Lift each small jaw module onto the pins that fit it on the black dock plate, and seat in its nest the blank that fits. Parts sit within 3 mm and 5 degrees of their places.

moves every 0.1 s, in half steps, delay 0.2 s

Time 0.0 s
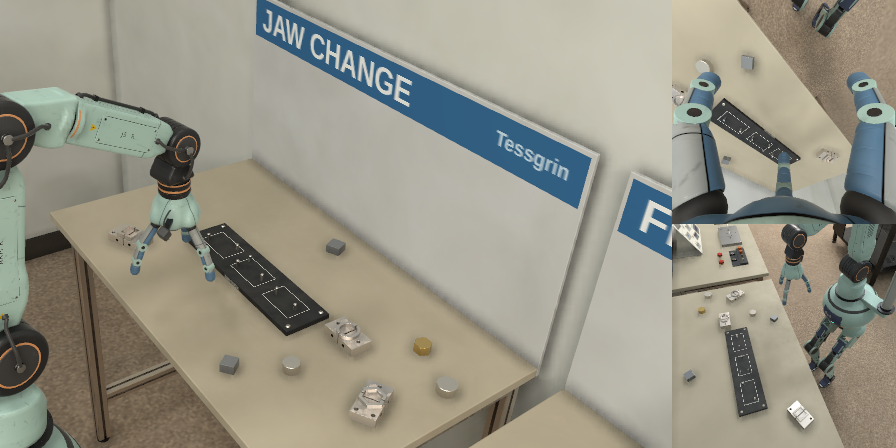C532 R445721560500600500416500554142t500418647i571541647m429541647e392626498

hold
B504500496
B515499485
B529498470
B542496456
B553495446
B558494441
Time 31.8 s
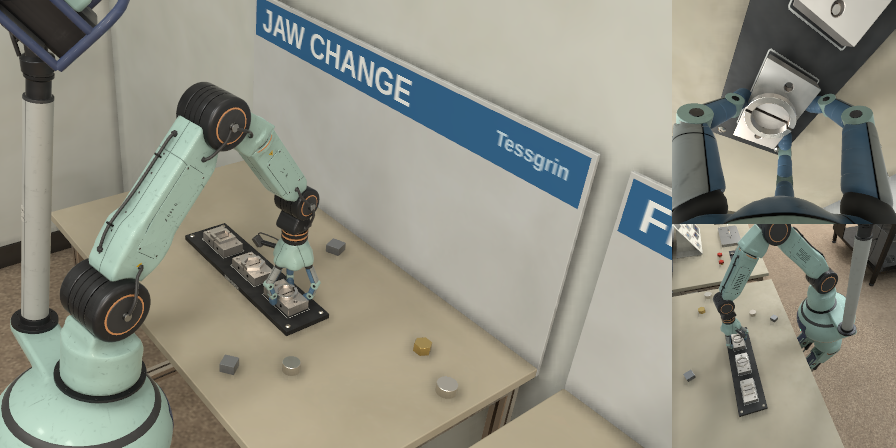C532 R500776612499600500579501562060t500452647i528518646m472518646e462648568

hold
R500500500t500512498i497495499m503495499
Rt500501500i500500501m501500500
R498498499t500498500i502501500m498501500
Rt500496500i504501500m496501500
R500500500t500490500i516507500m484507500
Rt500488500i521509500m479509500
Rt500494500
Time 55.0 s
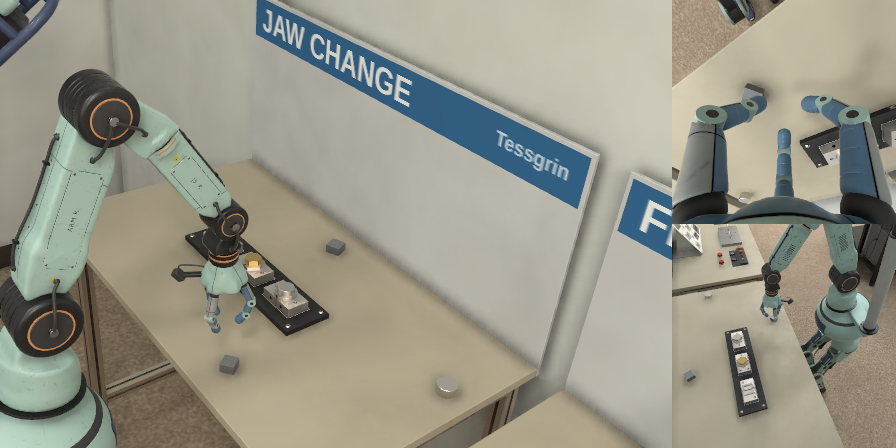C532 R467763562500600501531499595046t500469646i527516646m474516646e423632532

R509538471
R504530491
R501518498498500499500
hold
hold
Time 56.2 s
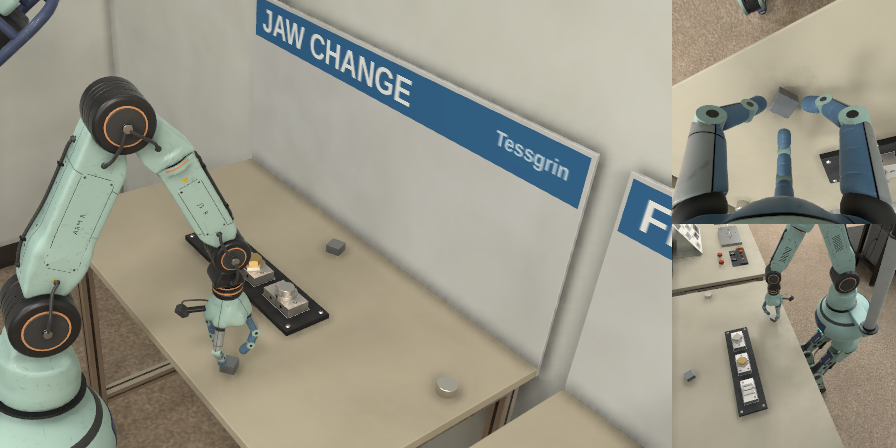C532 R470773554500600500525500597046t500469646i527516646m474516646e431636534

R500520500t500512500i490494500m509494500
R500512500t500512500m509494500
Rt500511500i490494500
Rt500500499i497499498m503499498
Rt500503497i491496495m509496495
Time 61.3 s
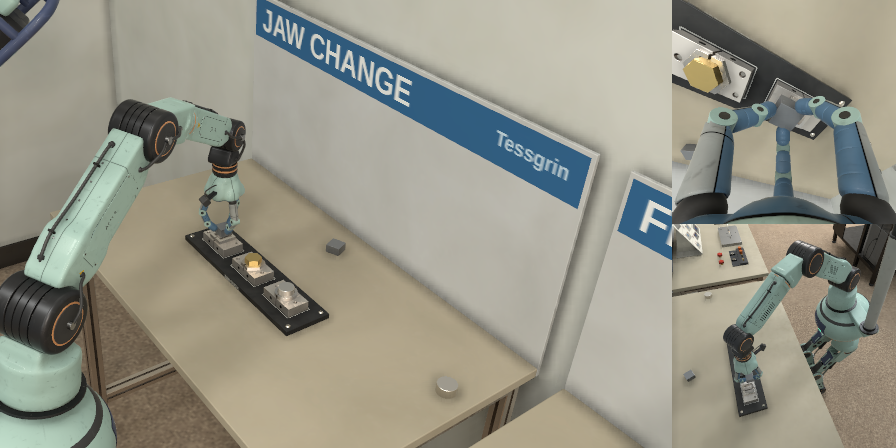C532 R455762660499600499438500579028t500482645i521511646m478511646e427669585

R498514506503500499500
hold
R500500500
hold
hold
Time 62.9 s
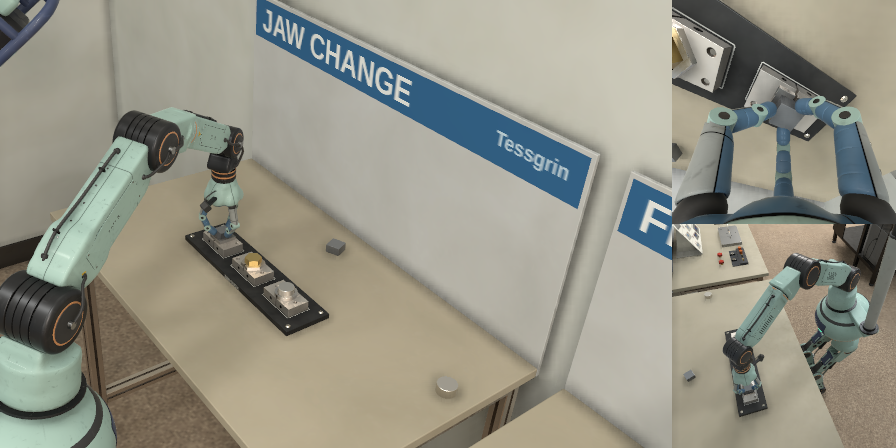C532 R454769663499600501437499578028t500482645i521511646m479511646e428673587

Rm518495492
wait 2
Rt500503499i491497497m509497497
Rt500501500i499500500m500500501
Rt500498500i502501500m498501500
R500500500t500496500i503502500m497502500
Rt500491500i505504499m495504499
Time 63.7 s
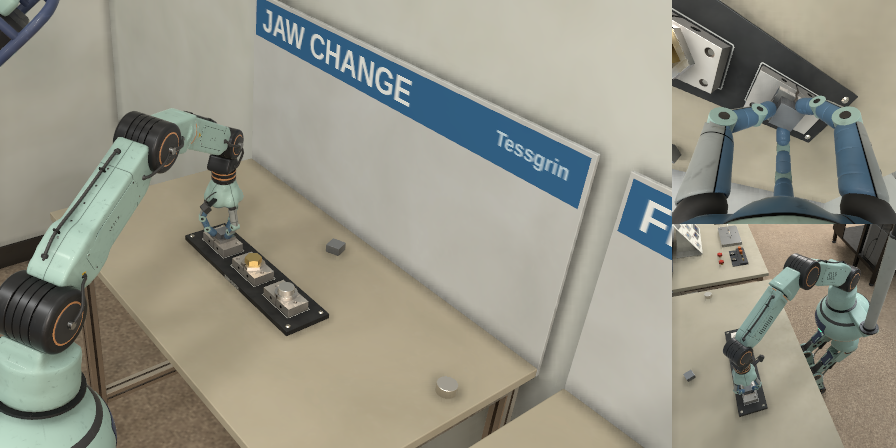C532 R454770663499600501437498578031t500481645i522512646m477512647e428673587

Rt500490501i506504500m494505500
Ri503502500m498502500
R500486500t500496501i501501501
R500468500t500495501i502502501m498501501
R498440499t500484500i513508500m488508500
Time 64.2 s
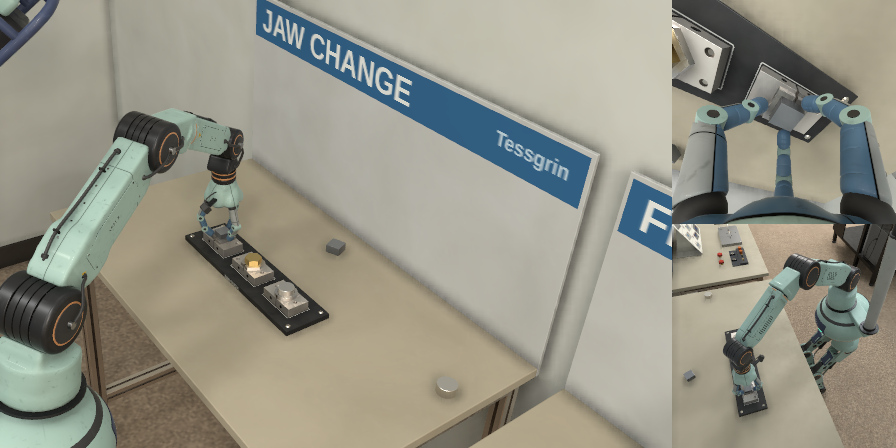C532 R454769663499600501437499578046t500470646i527515646m472515646e428672587

R495414496t500473500i523513500m477514500
R485402488t500465500i531518500m469518500
R476404480t500462500i534519500m466520500
R470422478t500475500
R472448478
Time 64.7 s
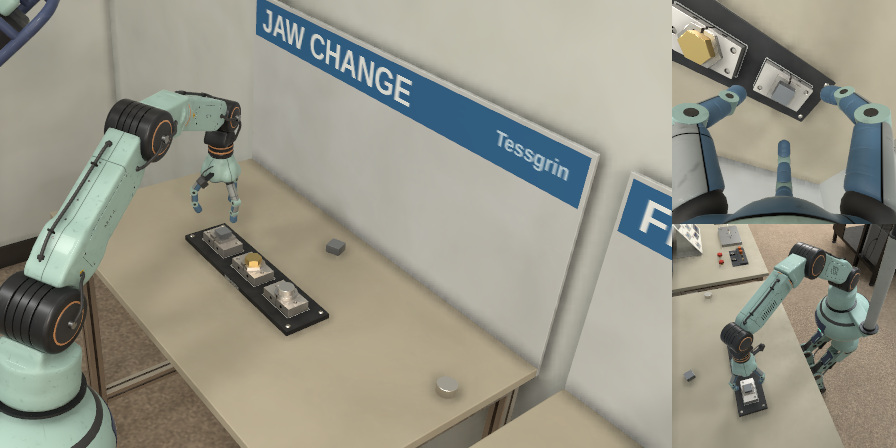C532 R451747661500600502437498578117t500433647i557533648m443533648e424661581

R479472483t500494499m496502499
R487486491i501501500
R495494496t500498500
Rt500501500
hold
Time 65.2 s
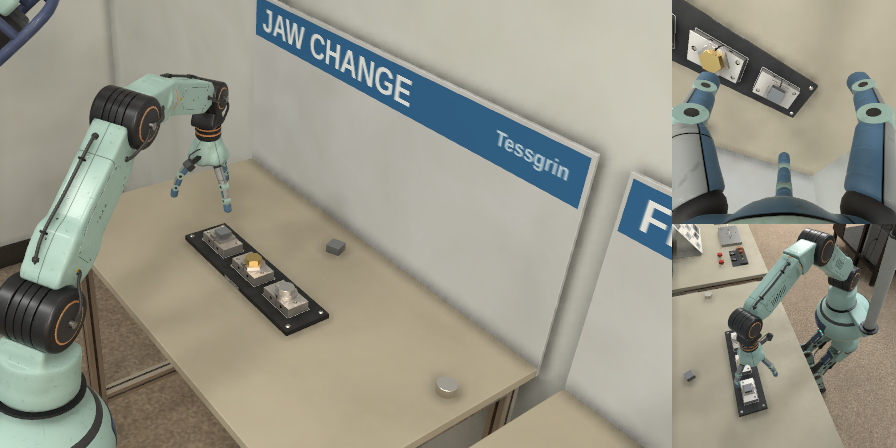C532 R446739657499600501437499578142t500417646i571541647m429541647e421655576

hold
hold
hold
hold
hold
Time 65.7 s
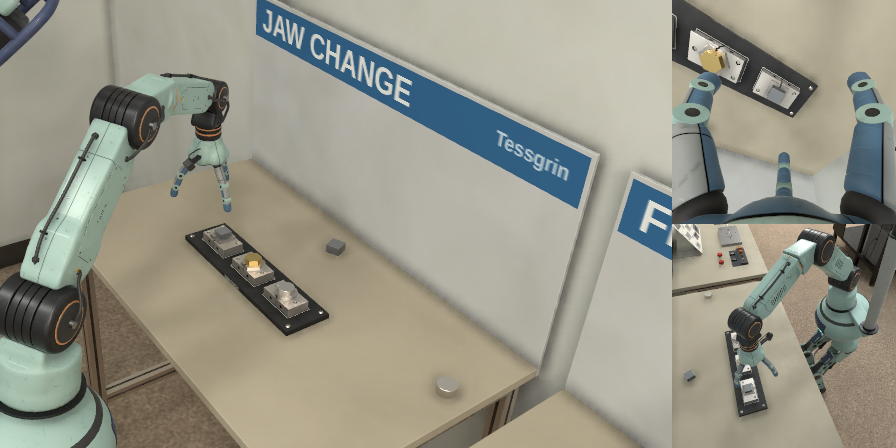C532 R446739657499600501437499578142t500418646i571541647m429541647e421655576

hold
hold
hold
hold
hold
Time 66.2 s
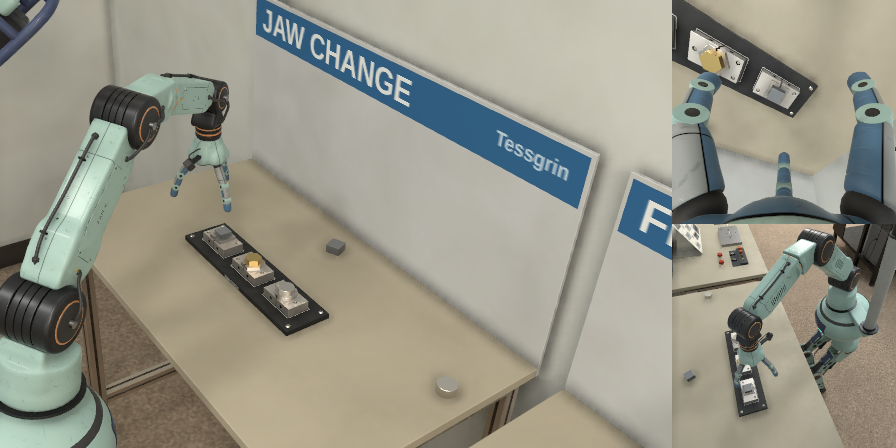C532 R446739657499600501437499578142t500418646i571541647m429541647e421655576

done
